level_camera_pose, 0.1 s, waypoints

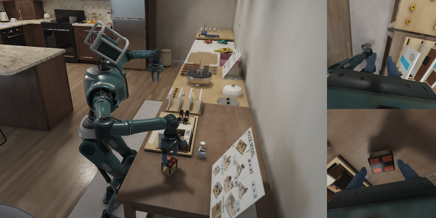R 44 772 971, 0 100 1, -55 0 -84, 88. L -53 667 1798, -1 100 1, 96 1 -27, 30. Base. Camera 855, 1 46 89, 100 -1 0
R511693493500600501445500416088 L487667700499600501596501473030 B500500500

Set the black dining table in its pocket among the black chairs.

R511699493501600500445501417088 L487667700500600501596501474030
